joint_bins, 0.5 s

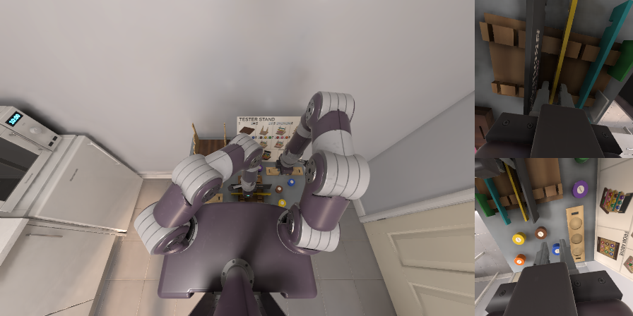R joints 8 32 39 104 3 5 -101, 365 -233 151, 0 1 -100, 100 0 0, 23. L joints -47 57 38 83 9 3 -51, 287 -54 34, -1 0 -100, -100 -1 1, 22. Torso joints 864. Base. Head 0 60. Camera 9 -2 923, 50 0 -87, 0 -100 0

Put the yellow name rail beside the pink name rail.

128 128 128 128 128 128 128 63 128 130 128 126 128 129 128 0 128 128 128 128 128 128
